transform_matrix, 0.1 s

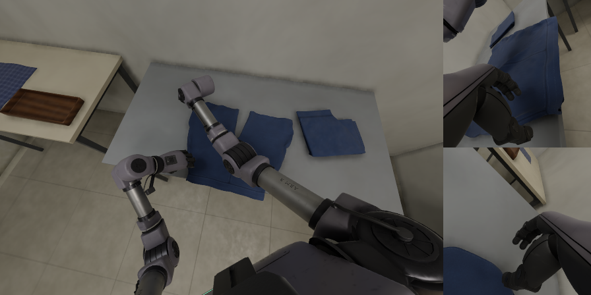R 732 -87 92, 18 -14 -97, 76 65 5, 51, tips 15 14 124, 23 79 125, 5 80 125, -14 80 122, -35 80 110. L 423 64 90, 13 -5 -99, 10 99 -3, 56, tips 15 -12 124, 24 -83 125, 5 -83 125, -14 -82 121, -35 -82 109. Base. Head -25 69. Camera 211 -24 726, 33 -15 -93, -42 -91 0
right matrix: -0.631 0.755 0.179 0.732 0.744 0.654 -0.139 -0.087 -0.222 0.045 -0.974 0.092; gripper: 0.051; thumb: 0.015 0.014 0.124; index: 0.023 0.079 0.125; middle: 0.005 0.080 0.125; ring: -0.014 0.080 0.122; little: -0.035 0.080 0.110
left matrix: -0.986 0.099 0.133 0.423 0.094 0.995 -0.047 0.064 -0.137 -0.034 -0.990 0.090; gripper: 0.056; thumb: 0.015 -0.012 0.124; index: 0.024 -0.083 0.125; middle: 0.005 -0.083 0.125; ring: -0.014 -0.082 0.121; little: -0.035 -0.082 0.109
base: 0.000 0.000 0.000
head: -0.436 1.199

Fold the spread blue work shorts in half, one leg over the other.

right matrix: -0.629 0.755 0.186 0.735 0.743 0.654 -0.142 -0.092 -0.229 0.049 -0.972 0.073; gripper: 0.052; thumb: 0.015 0.013 0.124; index: 0.023 0.080 0.125; ring: -0.014 0.081 0.122; little: -0.035 0.081 0.110
left matrix: -0.986 0.100 0.134 0.420 0.094 0.994 -0.047 0.060 -0.138 -0.034 -0.990 0.071; gripper: 0.052; thumb: 0.015 -0.014 0.124; index: 0.024 -0.081 0.125; middle: 0.005 -0.082 0.125; ring: -0.014 -0.081 0.121; little: -0.035 -0.081 0.109
head: -0.435 1.199
